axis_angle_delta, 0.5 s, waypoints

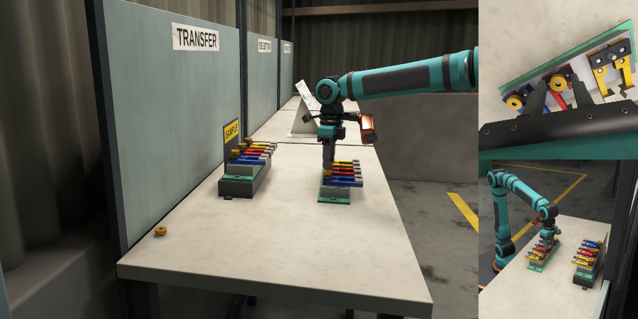R 453 -423 78, 0 0 -100, -58 -81 0, 42. Base. Camera 869 699 406, -11 -96 -26, -99 12 -2

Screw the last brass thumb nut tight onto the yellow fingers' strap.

position: 0.2 0.1 2.6; rotation: 0.04 -0.02 1.00 1.0
base: 0.0 0.0 0.0
